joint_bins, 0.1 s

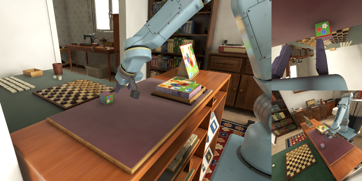R joints -23 21 2 114 -60 28 73, 564 161 85, 56 -9 -82, 17 99 1, 52. Torso joints 348. Base. Camera 125 609 309, 58 -74 -34, -78 -62 0

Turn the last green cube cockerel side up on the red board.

127 131 129 127 116 123 139 184 128 128 128 128
